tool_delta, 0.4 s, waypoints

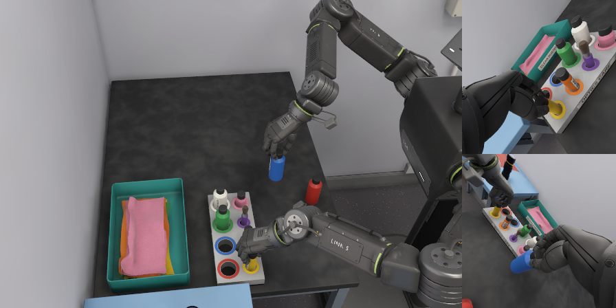R 150 889 835, 0 100 0, -91 0 -41, 15, tips 12 25 105, 18 53 106, 3 54 105, -11 47 102, -23 49 92. L 80 1009 612, -4 100 -1, 98 4 -18, 16, tips 13 -24 104, 17 -53 105, 4 -53 106, -11 -47 102, -23 -49 92. Base. Camera 1107, 2 73 68, 100 -3 0

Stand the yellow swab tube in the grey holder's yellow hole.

R500500500500500500485t502518494i499488496m501493497r500500500l500500500 L500500501500500500499t501501500i500500500r500500500l500500500 B500500500
